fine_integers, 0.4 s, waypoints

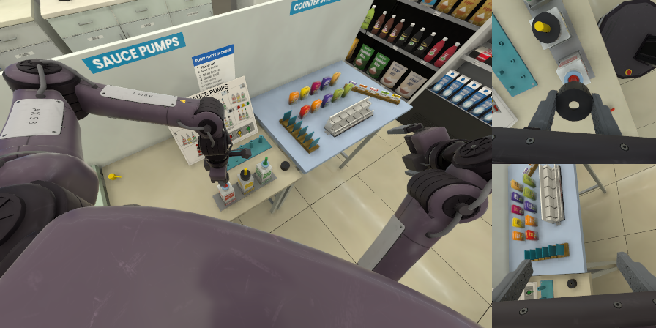R 493 -289 1192, 64 0 -77, -58 -65 -49, 110. L 359 189 996, 0 0 -100, -95 -32 0, 42. Base. Camera 118 22 1580, 48 15 -87, 31 -95 0
49318,-28877,119194,-24643,11282,-8982,11000,35943,18935,99592,25526,-18283,-44,4222,0,0,0

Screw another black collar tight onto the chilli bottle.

49351,-28921,119166,-24632,11284,-8973,11000,36119,18813,97815,25523,-18297,-57,3755,-2,-13,-4
